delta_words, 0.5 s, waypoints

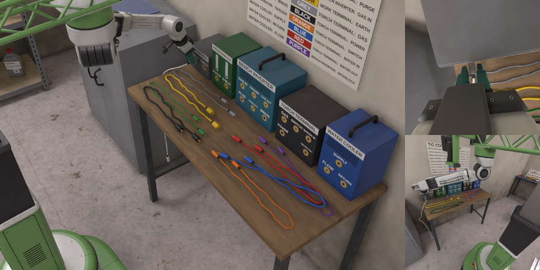R -79 1194 1794, 30 93 20, 56 0 -83, 22. Base. Camera 2085, -1 68 73, 100 2 0

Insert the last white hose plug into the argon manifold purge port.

R left 65 up 105 near 57 tipnear 7 ccw 28 tipleft 6 open 28 B500500500
